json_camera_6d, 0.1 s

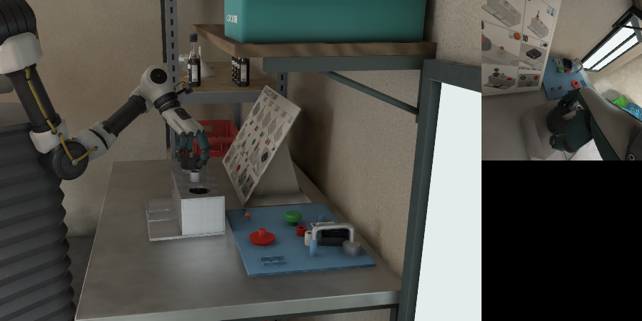R -130 -4 1346, 0 96 29, 80 17 -58, 58, tips 12 9 124, 25 81 125, 5 83 125, -10 43 56, -22 41 51. Base. Camera 517, 0 -96 -29
{"arm": {"position": [-0.130, -0.004, 1.346], "rotation": [0.605, -0.230, 0.763, 0.797, 0.170, -0.580], "gripper": 0.058, "thumb": [0.012, 0.009, 0.124], "index": [0.025, 0.081, 0.125], "middle": [0.005, 0.083, 0.125], "ring": [-0.010, 0.043, 0.056], "little": [-0.022, 0.041, 0.051]}, "base": [0.000, 0.000, 0.000]}

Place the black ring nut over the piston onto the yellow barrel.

{"arm": {"position": [-0.131, -0.004, 1.345], "rotation": [0.214, -0.280, 0.936, 0.977, 0.067, -0.203], "gripper": 0.065, "thumb": [0.014, 0.007, 0.124], "index": [0.024, 0.088, 0.125], "middle": [0.006, 0.087, 0.125], "ring": [-0.010, 0.041, 0.061], "little": [-0.021, 0.040, 0.055]}, "base": [0.000, 0.000, 0.000]}
